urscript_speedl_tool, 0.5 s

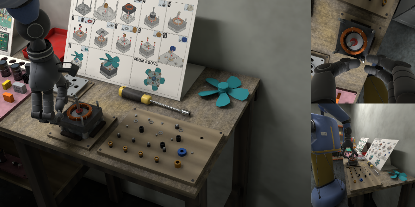R -311 716 892, 0 100 -1, -23 -1 -97, 10, tips 0 -18 159, 15 16 161, -15 14 160. Camera 766, -5 62 79, 100 7 0

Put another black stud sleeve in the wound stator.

speedl(in_tool([0.001, 0.001, -0.039, 0.00, 0.00, 0.00]), a=5)
rq_move(234)
set_thumb([0.000, 0.001, -0.002])
set_index([0.000, 0.000, 0.000])
set_middle([0.000, 0.002, 0.000])
